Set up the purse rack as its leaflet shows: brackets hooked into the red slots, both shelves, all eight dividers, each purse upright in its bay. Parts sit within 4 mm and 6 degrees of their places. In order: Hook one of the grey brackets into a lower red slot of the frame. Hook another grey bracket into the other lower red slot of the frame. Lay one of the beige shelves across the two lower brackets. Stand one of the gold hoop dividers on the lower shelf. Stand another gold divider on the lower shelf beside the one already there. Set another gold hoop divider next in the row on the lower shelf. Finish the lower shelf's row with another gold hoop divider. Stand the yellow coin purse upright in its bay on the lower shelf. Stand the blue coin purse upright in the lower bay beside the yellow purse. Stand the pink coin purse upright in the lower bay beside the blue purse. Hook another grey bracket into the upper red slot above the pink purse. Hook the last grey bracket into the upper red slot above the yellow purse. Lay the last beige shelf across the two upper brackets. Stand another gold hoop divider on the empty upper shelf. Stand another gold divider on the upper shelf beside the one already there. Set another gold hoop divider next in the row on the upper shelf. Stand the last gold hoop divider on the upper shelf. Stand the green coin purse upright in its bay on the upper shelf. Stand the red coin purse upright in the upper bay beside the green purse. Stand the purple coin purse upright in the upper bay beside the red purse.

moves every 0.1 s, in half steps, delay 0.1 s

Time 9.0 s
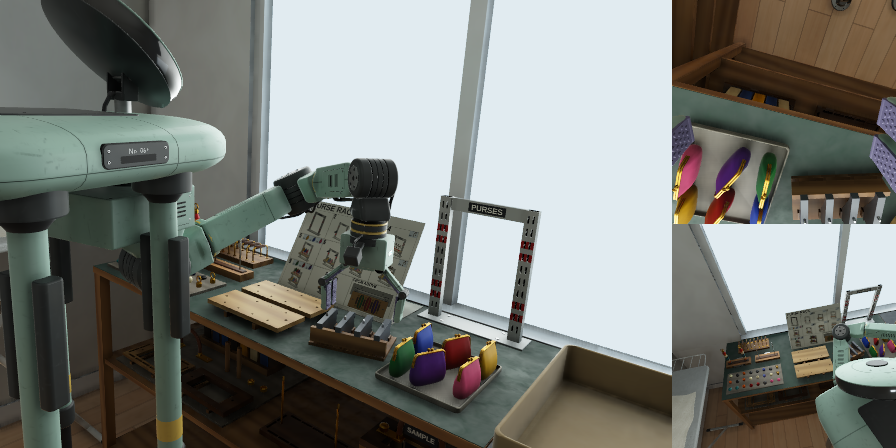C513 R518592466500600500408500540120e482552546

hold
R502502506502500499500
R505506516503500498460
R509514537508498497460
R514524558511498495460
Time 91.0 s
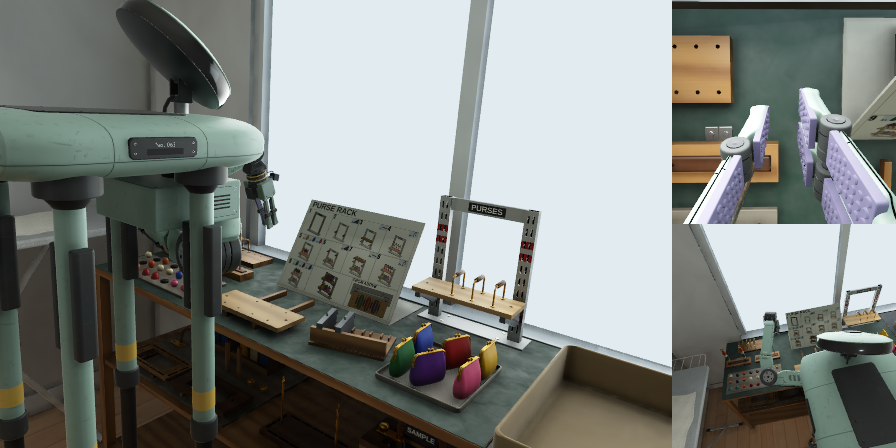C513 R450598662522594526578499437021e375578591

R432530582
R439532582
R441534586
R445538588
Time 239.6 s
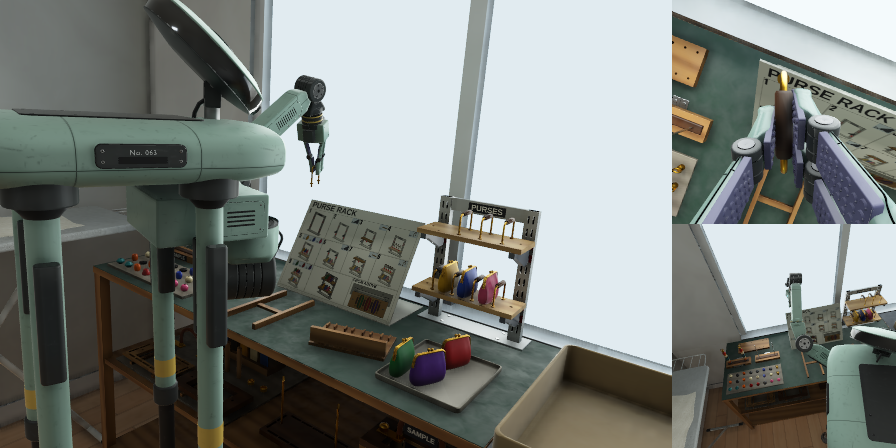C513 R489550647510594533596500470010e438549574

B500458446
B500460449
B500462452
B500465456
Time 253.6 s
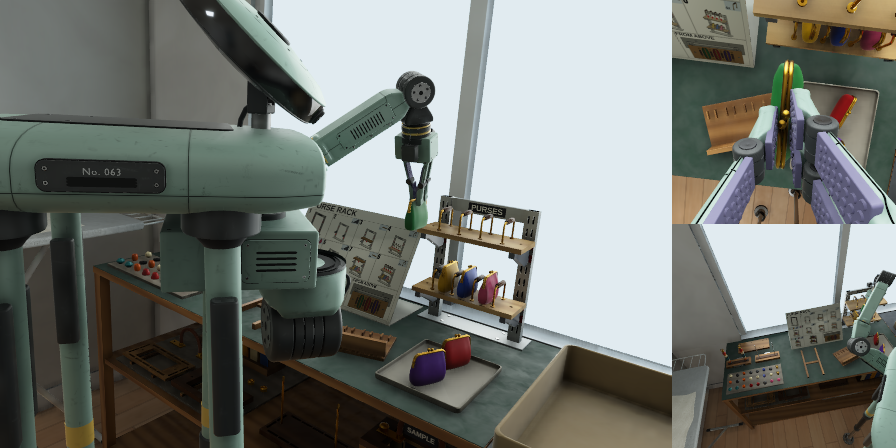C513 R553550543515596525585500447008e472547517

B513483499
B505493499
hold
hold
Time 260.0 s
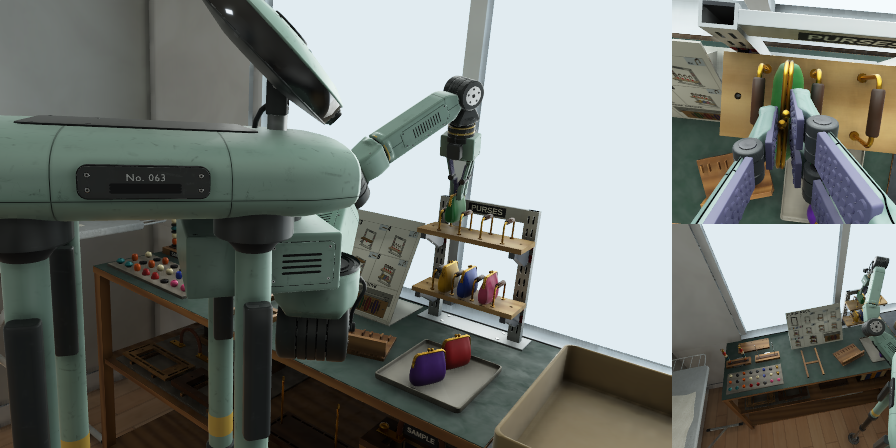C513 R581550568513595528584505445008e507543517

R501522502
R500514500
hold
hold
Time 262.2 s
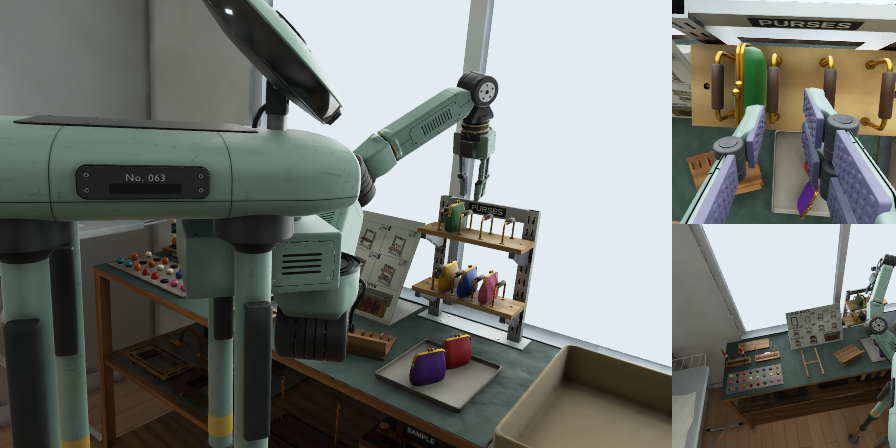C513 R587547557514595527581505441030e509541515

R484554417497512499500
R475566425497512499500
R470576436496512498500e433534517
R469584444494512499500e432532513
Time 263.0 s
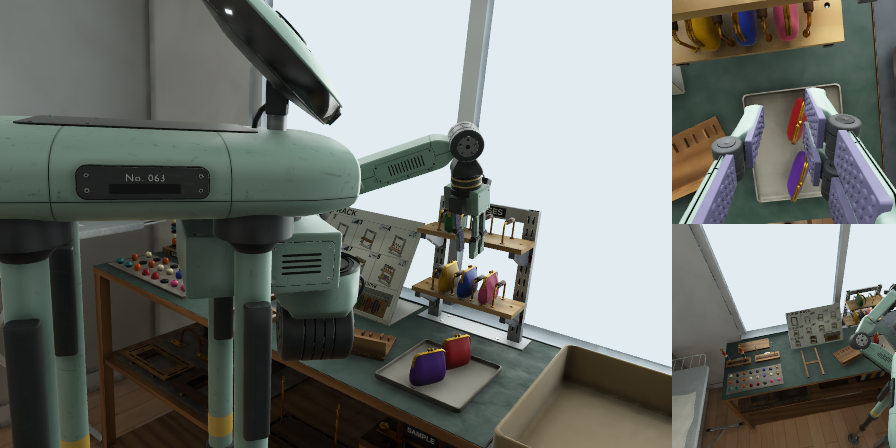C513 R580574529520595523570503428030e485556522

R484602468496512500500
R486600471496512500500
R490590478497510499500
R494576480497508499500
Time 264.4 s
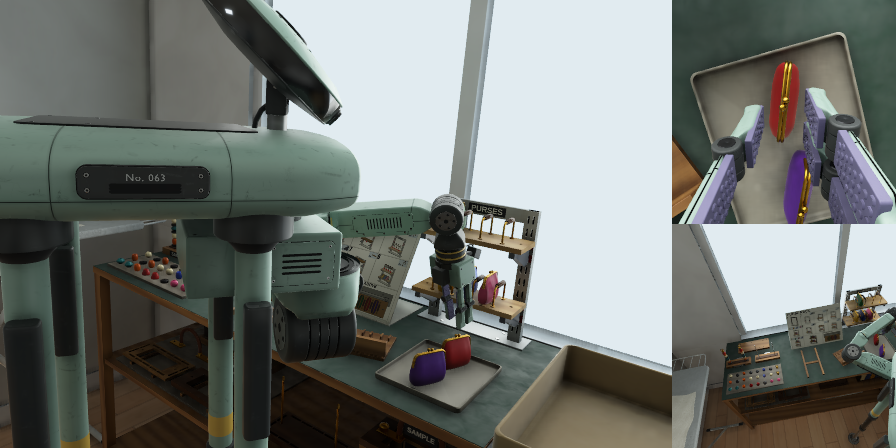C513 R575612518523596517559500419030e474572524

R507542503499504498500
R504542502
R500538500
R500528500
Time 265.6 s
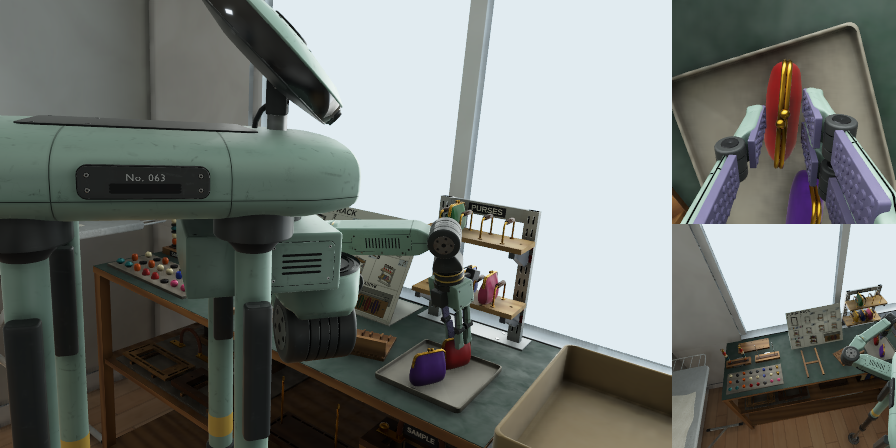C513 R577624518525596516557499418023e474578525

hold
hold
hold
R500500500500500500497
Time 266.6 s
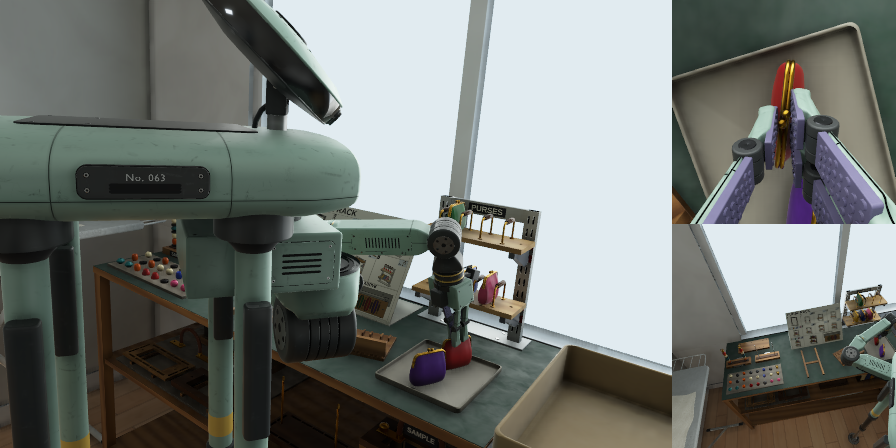C513 R576624519524596516557500418009e473578525

R500480500
R500468500
R502450503
R502432506500498500500
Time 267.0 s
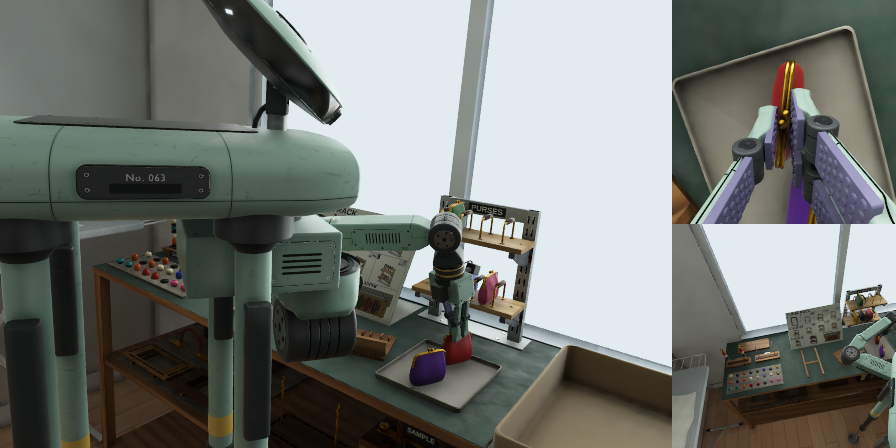C513 R576620519524596516557500418009e474576525

R502418511501496502500
R503406515501492502500
R500398519501490502500
R498398518503488501500
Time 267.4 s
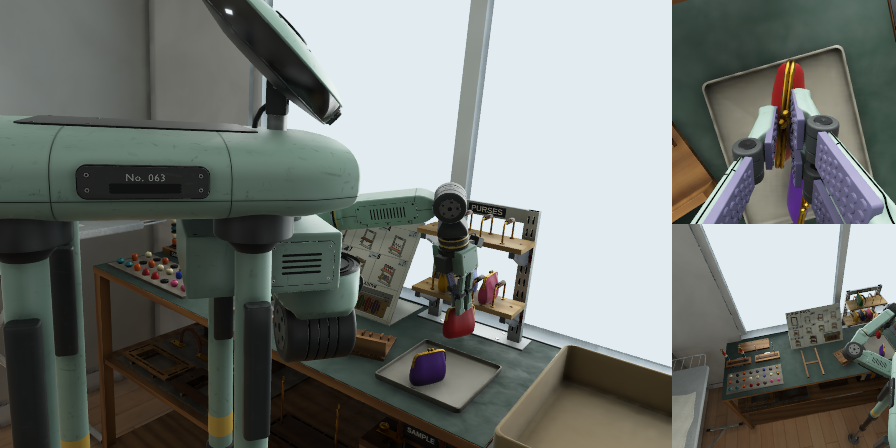C513 R577606520523596517559500419009e476567524

R496396519503488501500e516448487
R494392520500486500500
R494394523500486500500
R492398524503488501500e520450483
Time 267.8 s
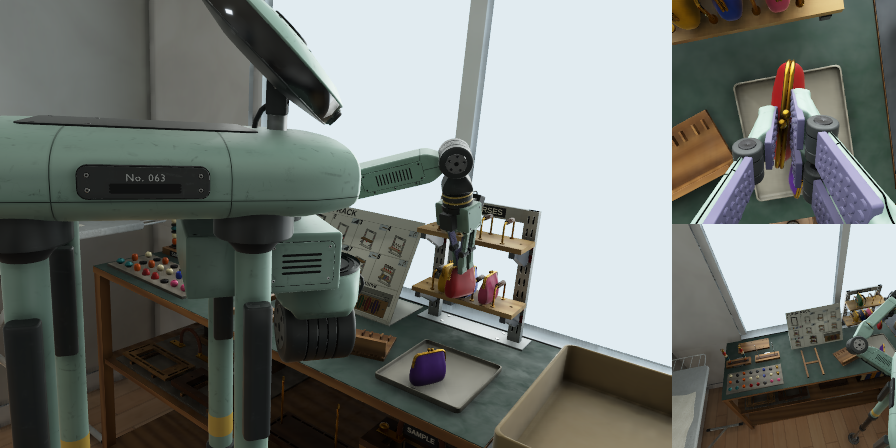C513 R576580525521596520567501425009e479555521

R492396529504488502500e533462488
R496400534501486502500e547478496
R505408544501486502500e558482498
R513418556504486502500e560472490
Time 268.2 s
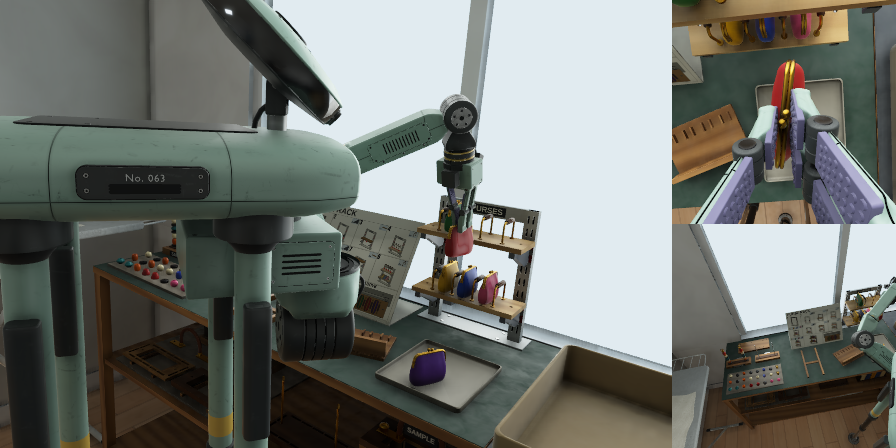C513 R574558531518596523573502432009e486547519

R528436565504486502500
R541452574503486501500
R548472571503486501500
R546486563503488501500
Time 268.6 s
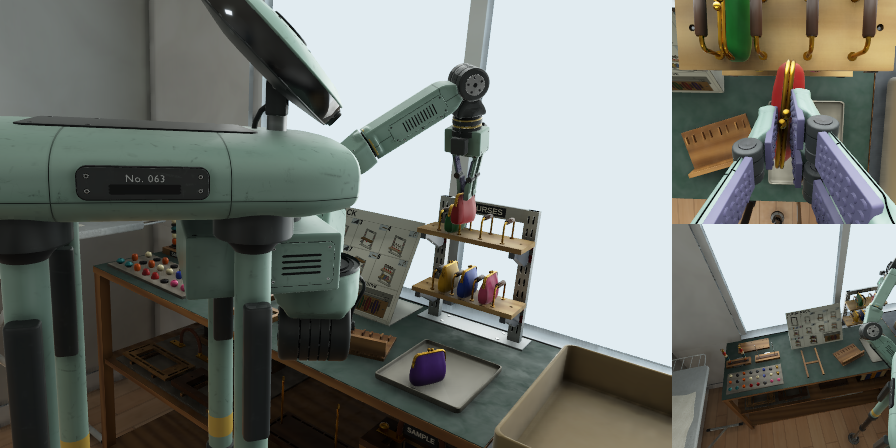C513 R579544544515596525579503439009e500540515

R535496544
R523500528504496500500
hold
R503502505
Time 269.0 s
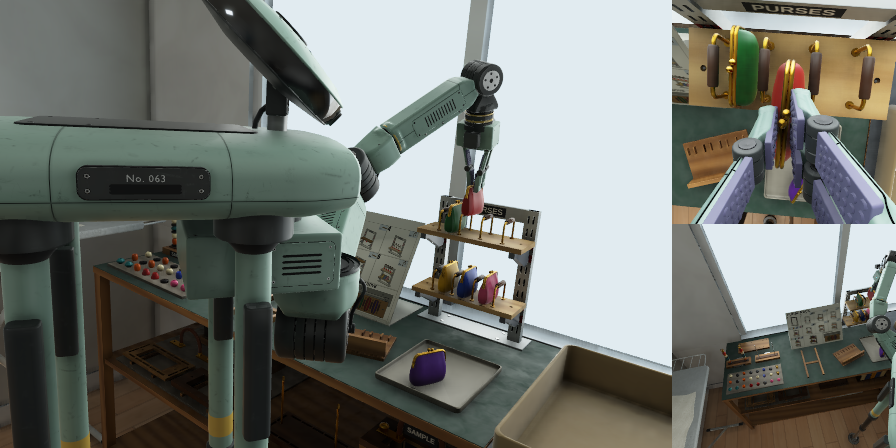C513 R587542554513596526583504444009e511537512

hold
hold
hold
hold
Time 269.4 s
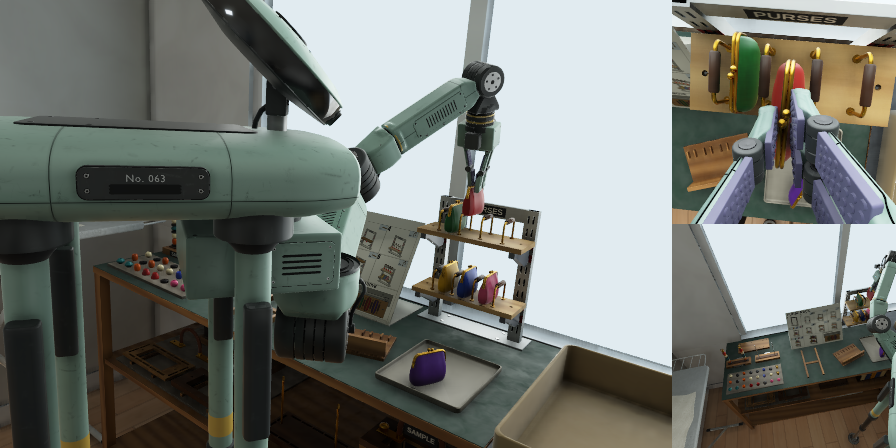C513 R587542554513595527583504445009e511537512

R506506506
R511514510501498502500
R515524516
R519534521504498502500
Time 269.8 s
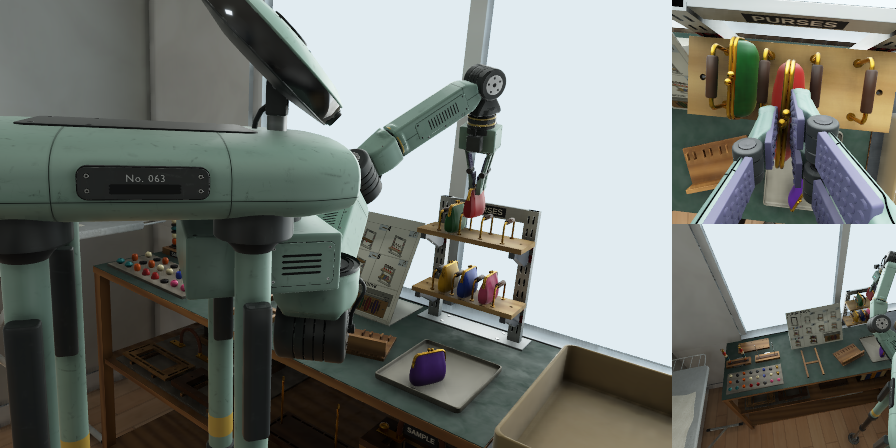C513 R588543555512595527583505445009e512538513

R519540521503498501500
R514542515
R508538509
R503530505
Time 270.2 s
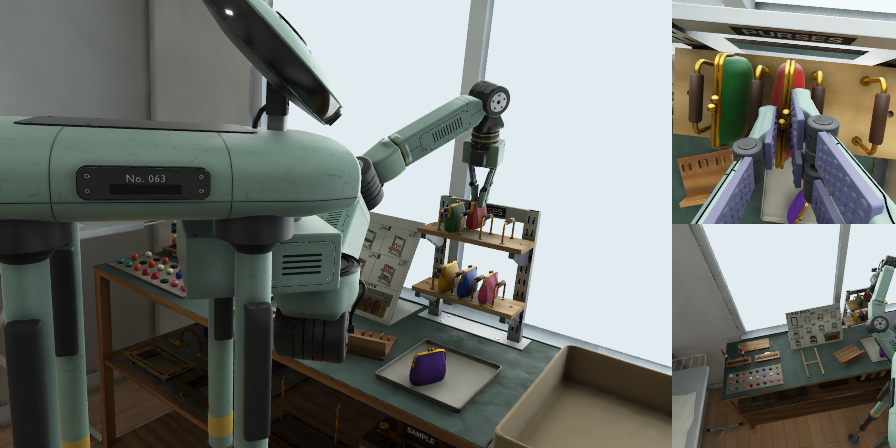C513 R592551559511595529584506446009e514542515

R501520502
R499512503
hold
hold
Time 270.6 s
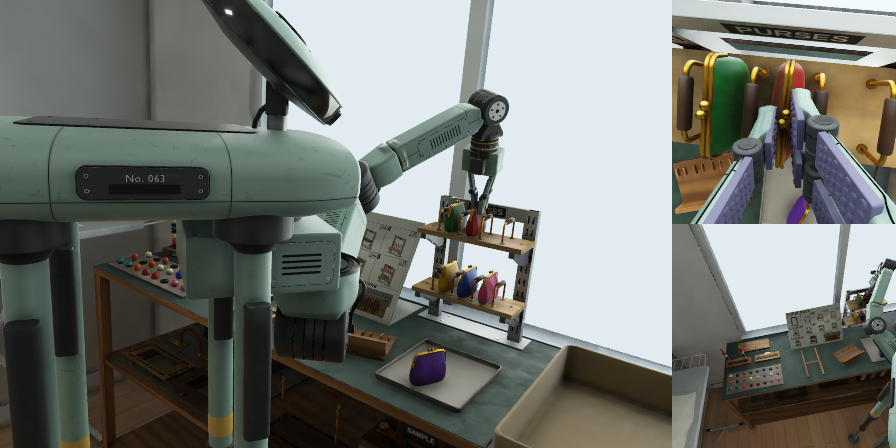C513 R592556560512595529584506446009e512544516

hold
R500504500500500500510
hold
hold
R501500502
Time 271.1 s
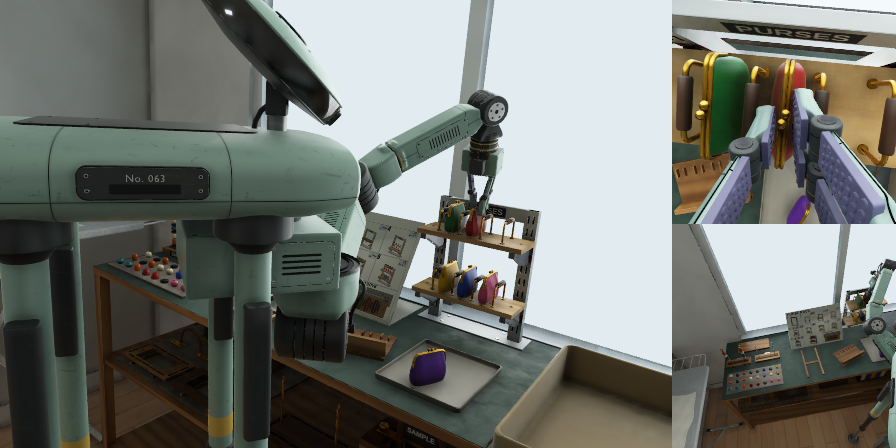C513 R592556560512595529584506446012e512544517

hold
hold
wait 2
R500494500
R499488498
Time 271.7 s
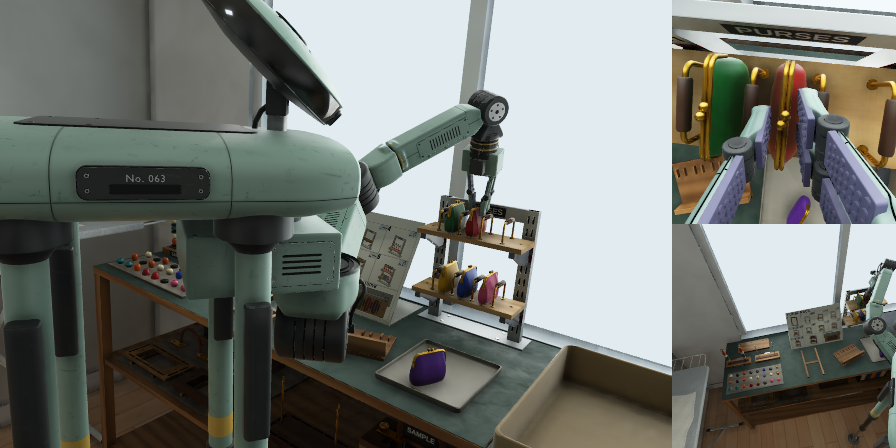C513 R592556560512595529584506446019e512544516

R497474495
R495462489500502500500
R487464473500506500500
R477474453500510500510
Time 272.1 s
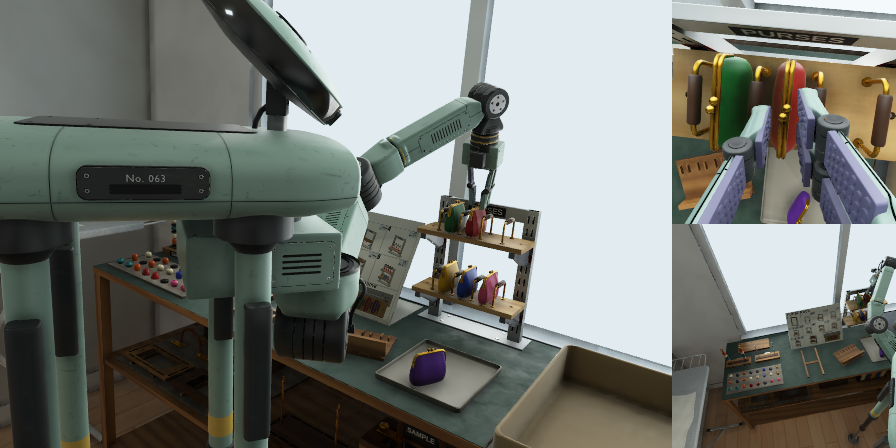C513 R592552560512595529584506446019e513542515

R465494435497514499500
R459516422496518498500
R456540417496520498500e428538528
R458554420496520498500e423536521
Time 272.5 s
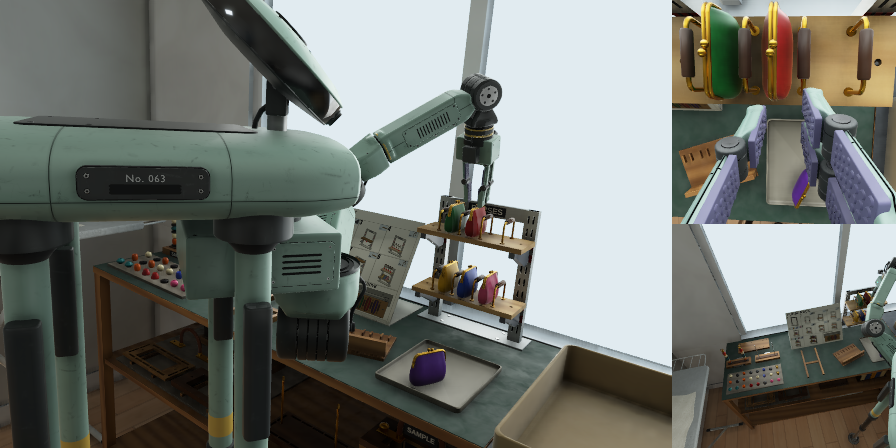C513 R586549548515595527579505439026e502542516

R458568427494522499500e419528512
R458576432494522499500
R460584435494522499500e429540508
R462586441494520499500e429532501
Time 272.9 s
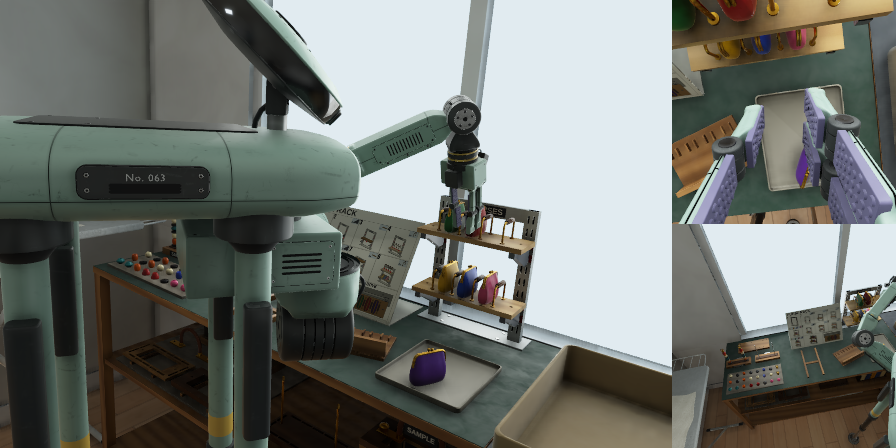C513 R576563530521595523567503426029e485550520

R461588444494516502500
R462590446496514500500
R465590446
R463590443497504499500
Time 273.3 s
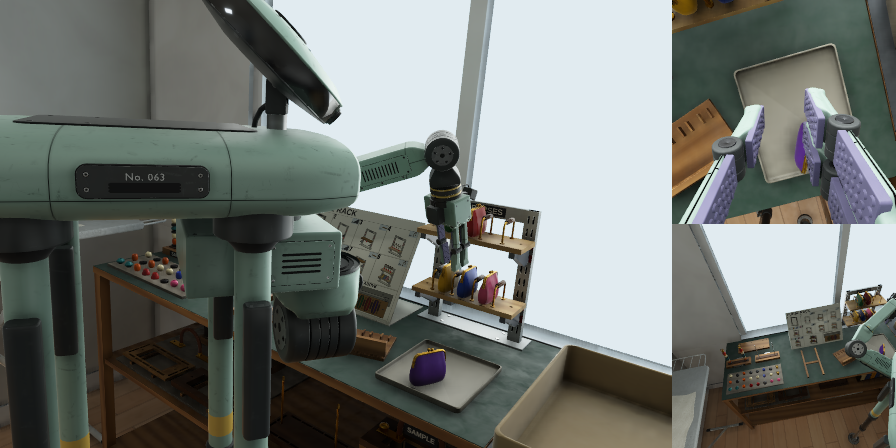C513 R568581518524595518557501418029e472558520

R463588443
R465584446
R469576449
R473564455
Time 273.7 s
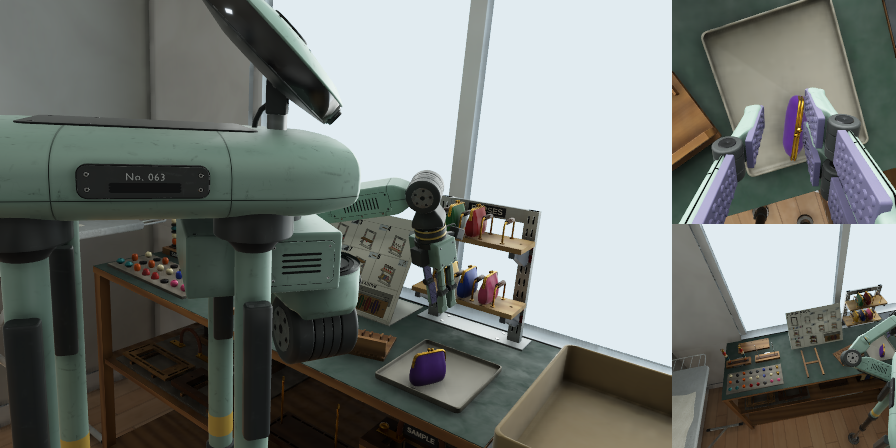C513 R561601505525595517556500417029e463568520

R479546468
R488528482
R495512492
hold
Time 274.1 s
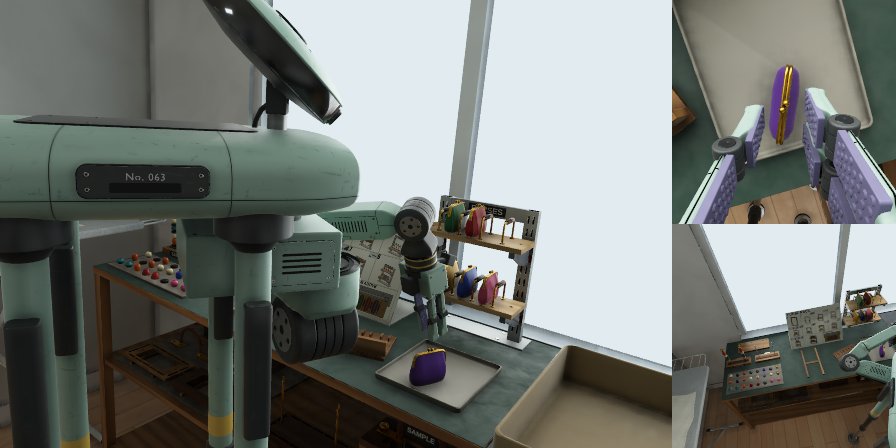C513 R557611498525595517556500417029e459573519

hold
hold
R501508502498504501500
R502518503498506501500
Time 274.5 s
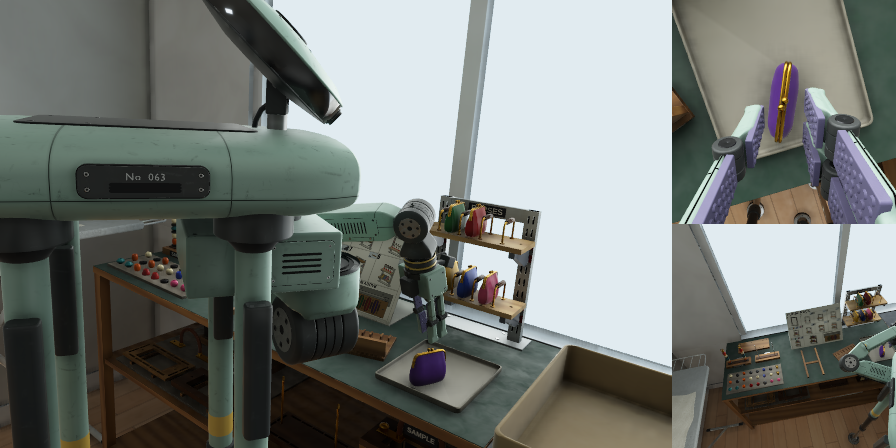C513 R556612498525596517556500417029e459573519

R505530504500506500500
R505540504500506500500
R502542503
R501536502500502500500
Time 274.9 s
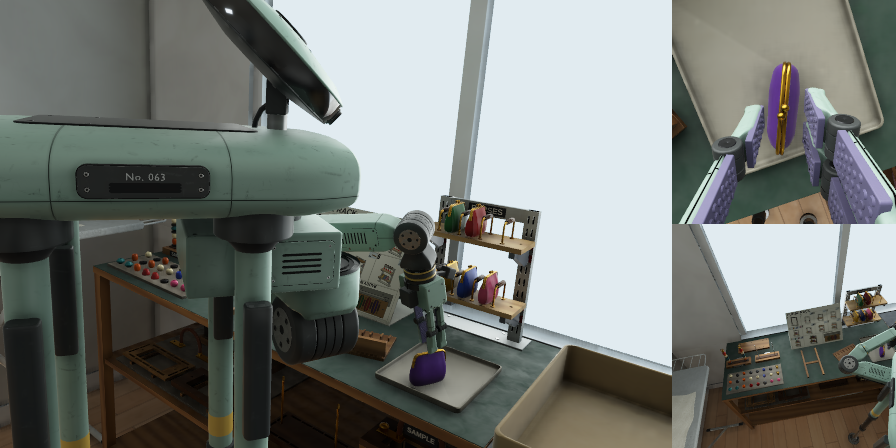C513 R557619499525596515552500414029e458577519

R501526502
R500516500
R500508500
hold
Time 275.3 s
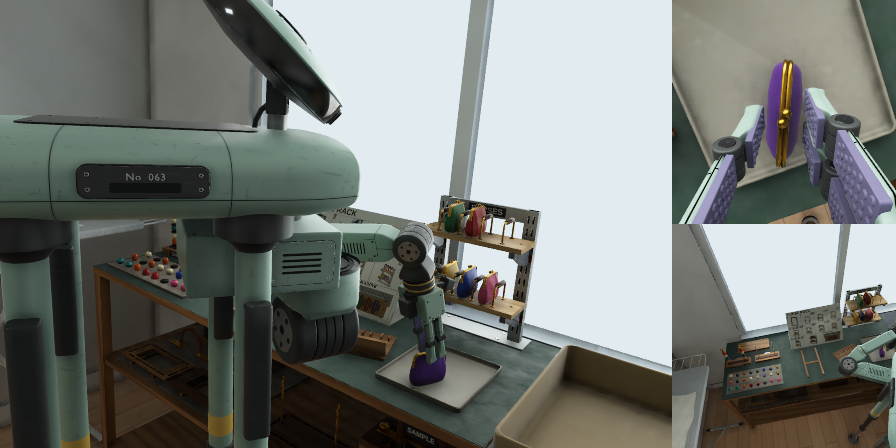C513 R557624499525596515551500414029e458580519

hold
R500500500500500500478
hold
hold
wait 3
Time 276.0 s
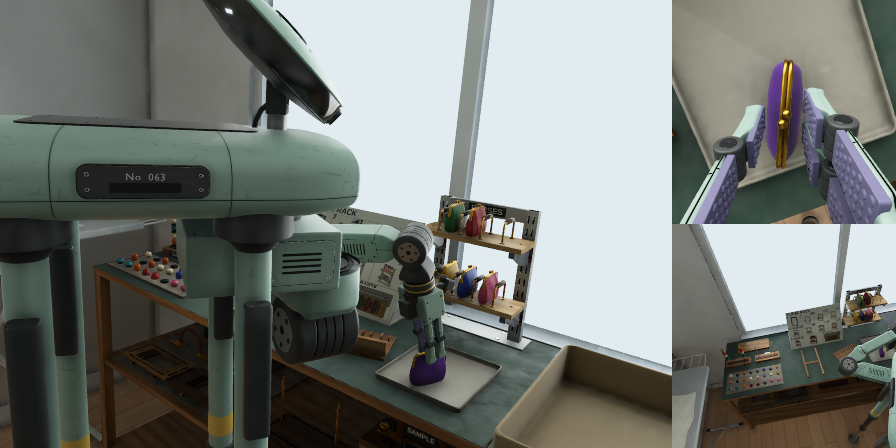C513 R557624499525596515551500414025e458580519

hold
hold
hold
hold
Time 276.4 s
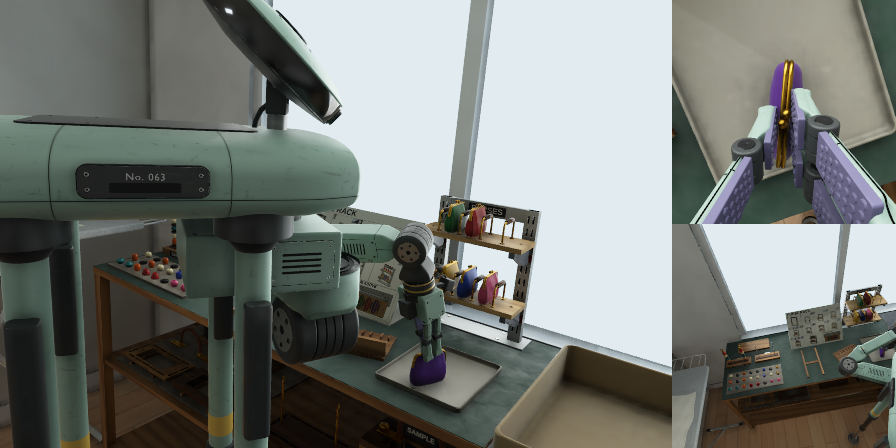C513 R557624499525596515551500414010e458580519

hold
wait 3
R501500497
hold
hold
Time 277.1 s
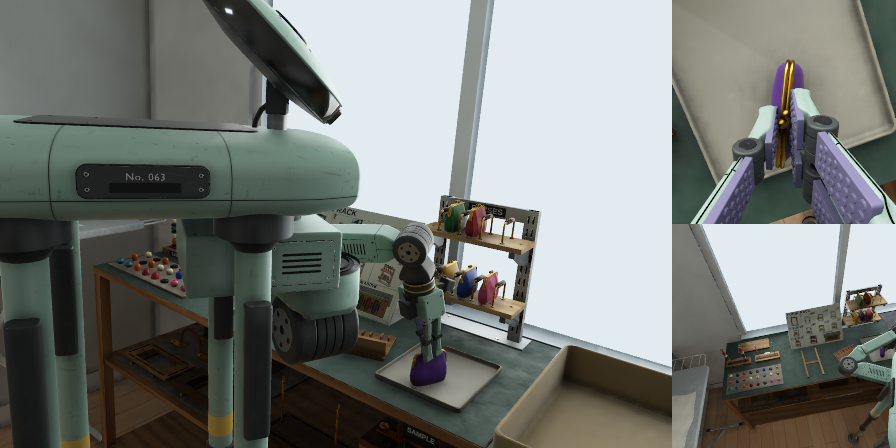C513 R557624499525596515551500414009e458580519

hold
R500498500
R500492500
R500480500
R501468502
R502450503
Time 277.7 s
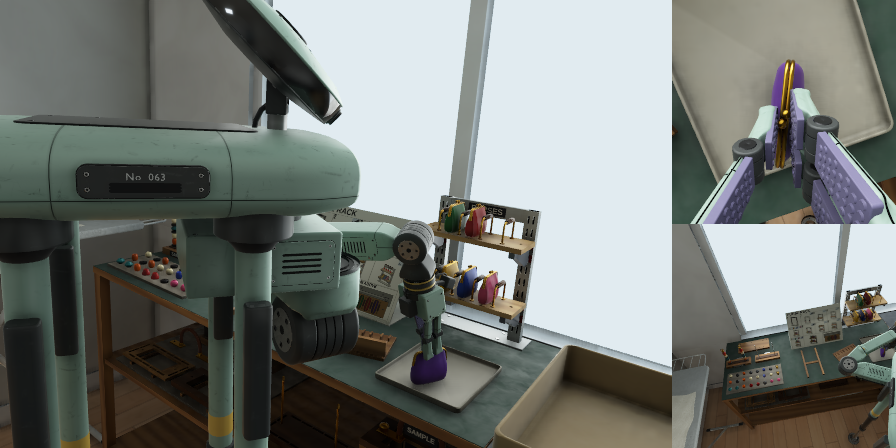C513 R557622499525596515551500414009e458579519

R505434504
R509418506
R515408509
R520402516500498500500
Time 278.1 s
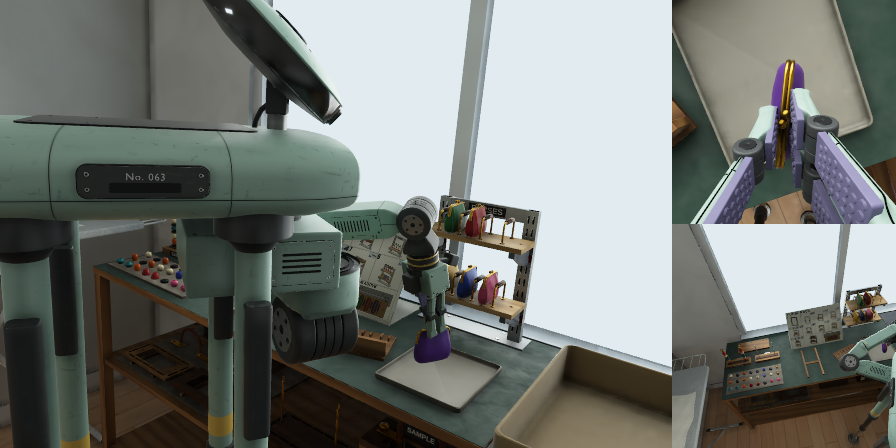C513 R558608500525596515551500414009e460572519

R522398519500494500500
R525400524501490502500
R527402528501488502500e542440494
R531404533503486501500e545442492
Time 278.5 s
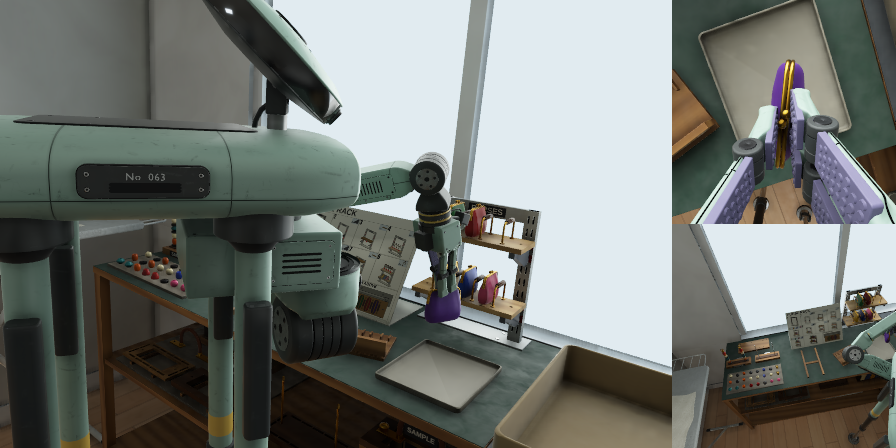C513 R563587504524596516555500416009e467559519

R534406538503484501500e548444490
R537408543503482501500e559458495
R540412548503482501500e574478504
R544420553503484501500e578480502
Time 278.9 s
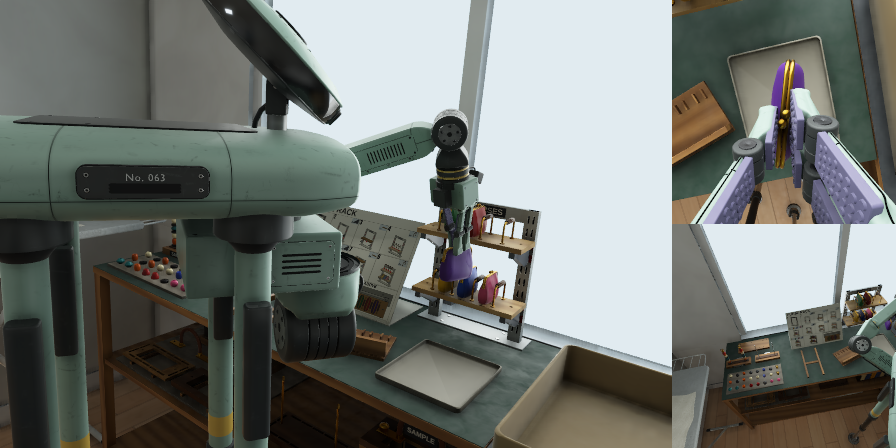C513 R569569510521596519563501422009e478548518

R550426558503484501500e575474494
R553436563504482500500e573470488
R556446568504482500500e574474485
R561456575504484500500e576474482
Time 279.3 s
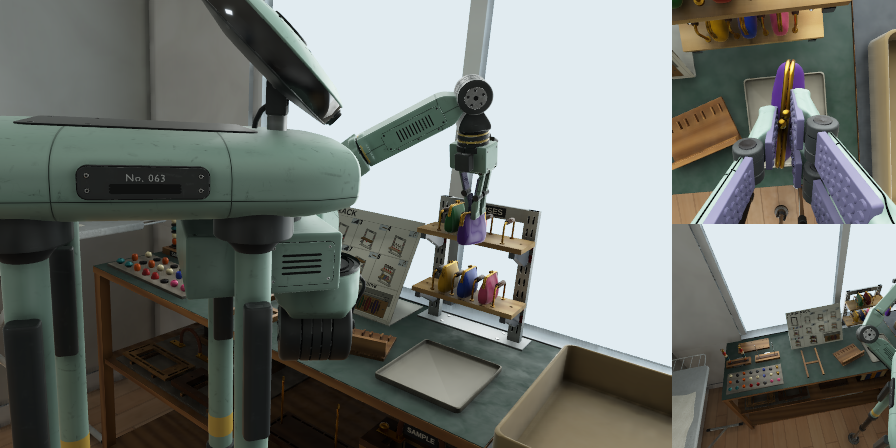C513 R580550524518596522573502432009e495543517

R563470576504484500500
R560480571506484501500
R550490558504488502500
R537498543504492500500
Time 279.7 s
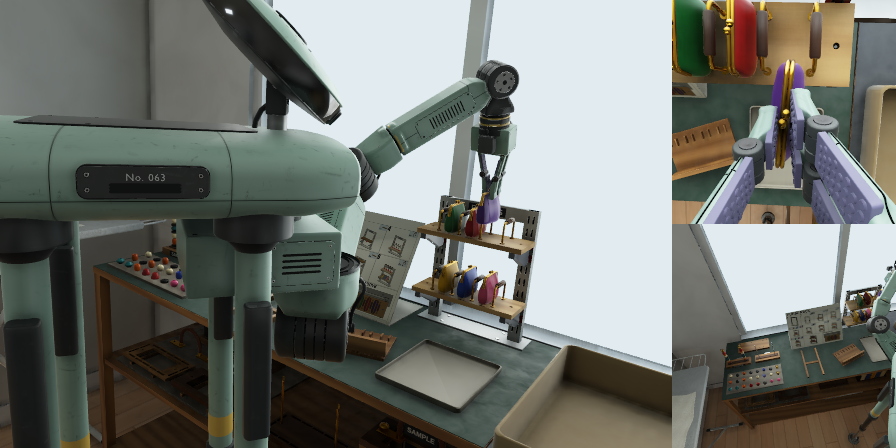C513 R593542539514596525581504441009e512537512

R523502528503494498500
R511502514
hold
hold
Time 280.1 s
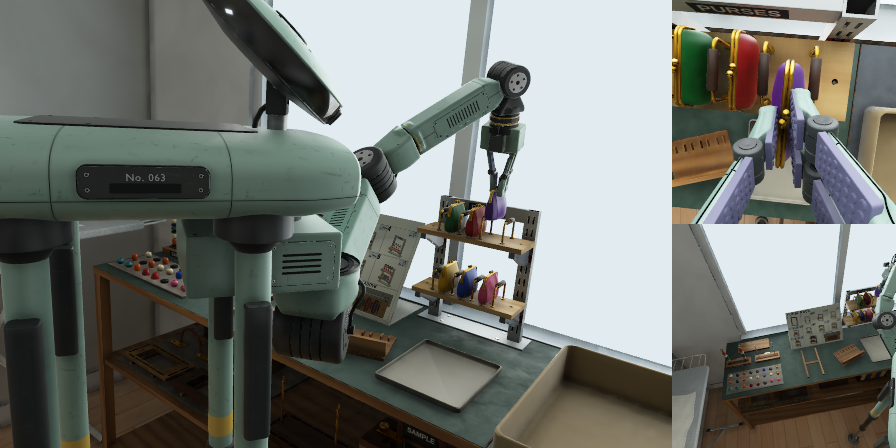C513 R598542546513596526583504445009e520536509

hold
R504506507
R509512511
R515524519502498499500
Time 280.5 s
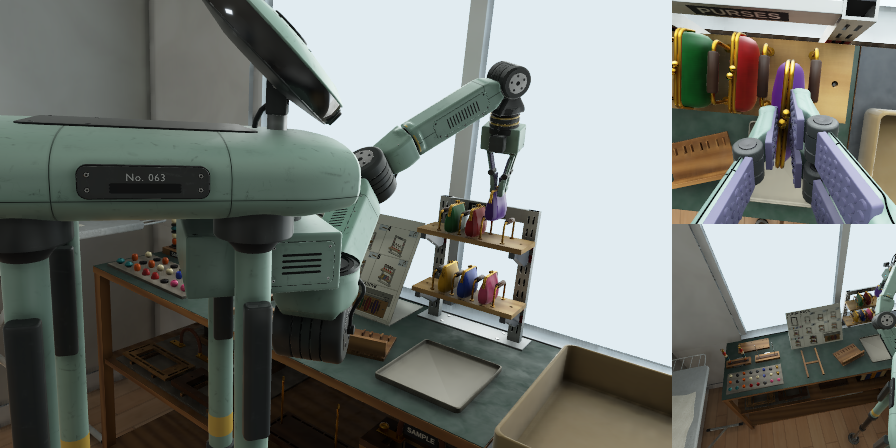C513 R598542546513595527583504445009e520536510

R517534522
R517542522
R514542517
R509536511
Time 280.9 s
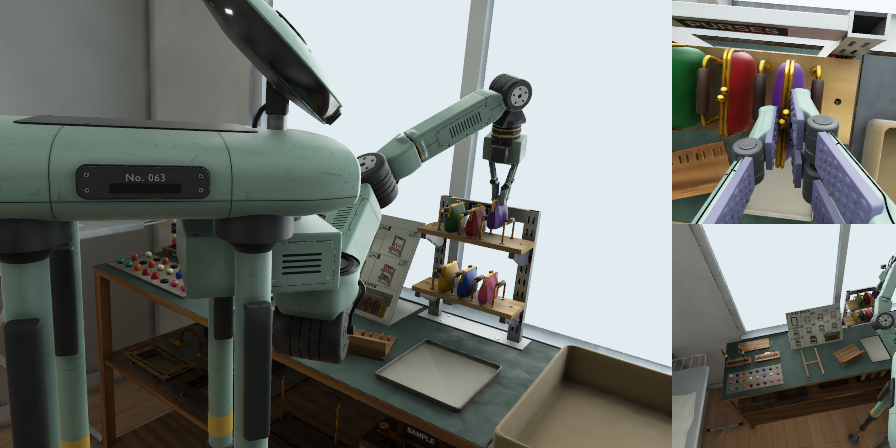C513 R601548550513595528584504445009e521540512

R505530504
R501520502500500500500
R500512500
hold
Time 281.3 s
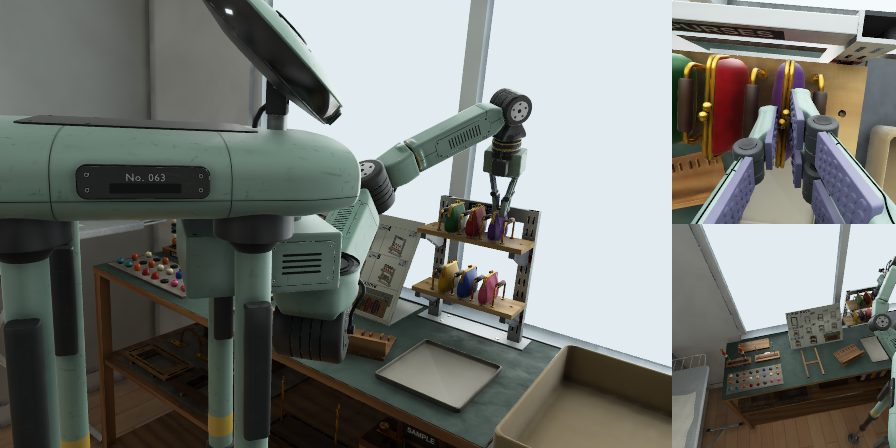C513 R603556552513595528584505445009e520543514

hold
R500504500500500500510
hold
hold
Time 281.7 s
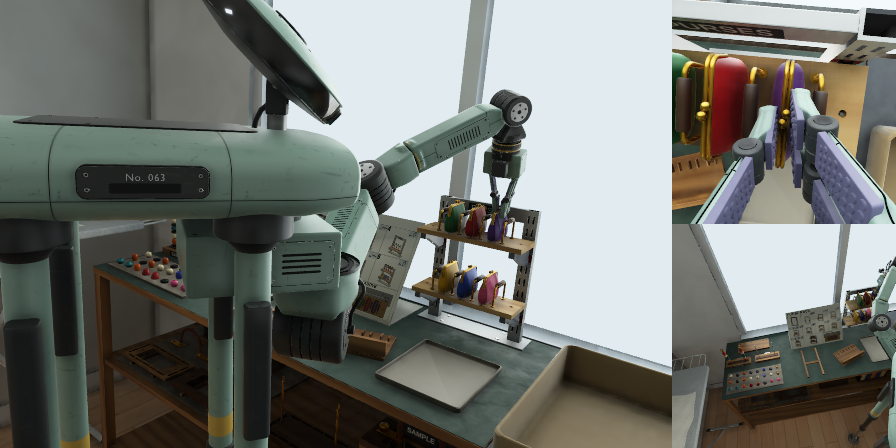C513 R603556552513595528584505445009e520543514

hold
hold
hold
R500496500
R500488500
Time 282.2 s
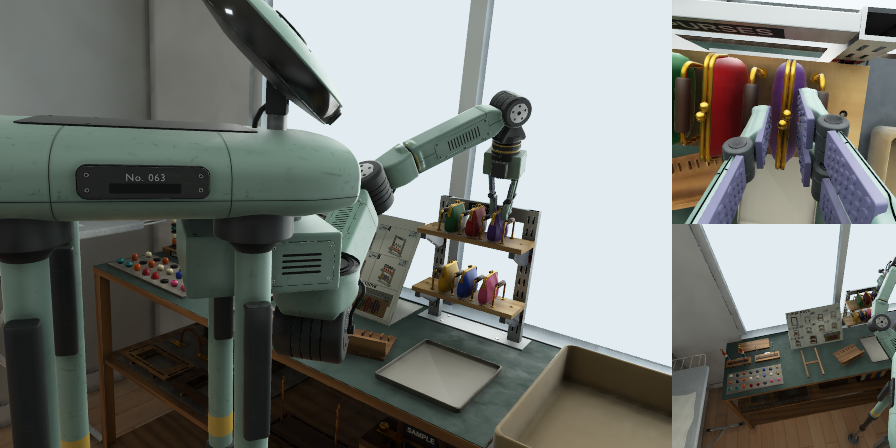C513 R603556552513595528584505445019e520543514

R498476497
R494466494
R487458484503500498500
R480456473507500496540
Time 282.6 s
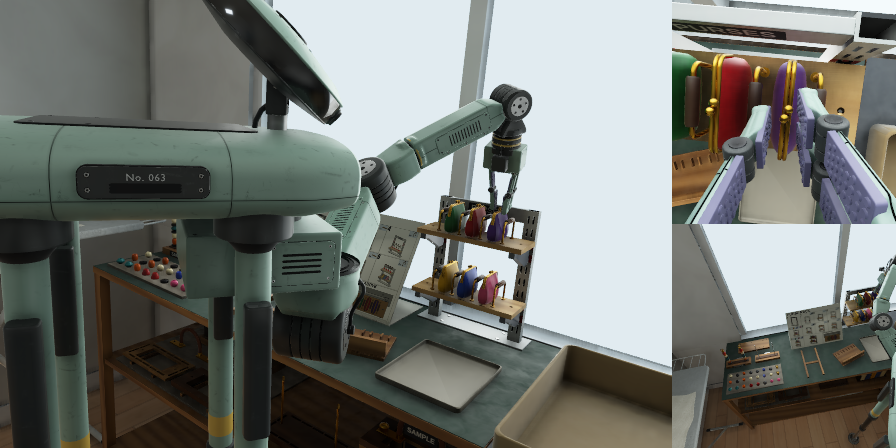C513 R602552551513595528584505445019e521541512

R466462458512500492540
R455468446514500489540
R449478440516500487538e423504517
R449484436516500487500e432518520
